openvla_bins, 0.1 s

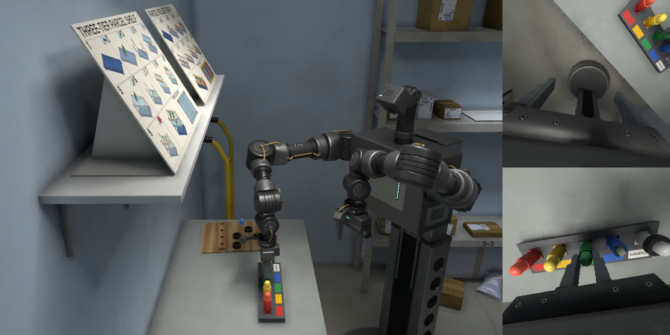R 56 384 1645, 1 93 37, -6 -37 93, 24. L 322 249 1447, 1 93 37, -50 -32 80, 110. Base. Camera 1060, -1 -93 -37

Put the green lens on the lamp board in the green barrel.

128 128 128 128 128 128 86 128 128 128 128 128 128 255 128 128 128
